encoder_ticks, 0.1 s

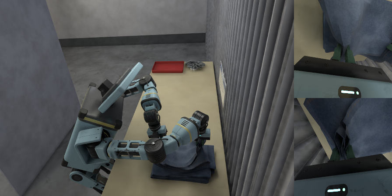R joints 126 23 -87 61 91 -97 -39, 650 -197 163, 1 -1 -100, -97 24 -2, 18. L joints 141 -6 -98 93 95 -70 -6, 430 -154 163, 23 -19 -96, 94 -23 27, 13. Torso joints 366. Base. Camera 396 -1110 1127, -2 84 -54, 99 -4 -10
3482,2314,1055,2738,3088,947,1606,18,3649,1985,930,3106,3132,1251,1985,13,366,0,0,2048

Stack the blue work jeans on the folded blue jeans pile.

3462,2319,1054,2748,3076,965,1608,11,3636,1975,912,3113,3110,1259,2001,8,366,0,0,2048
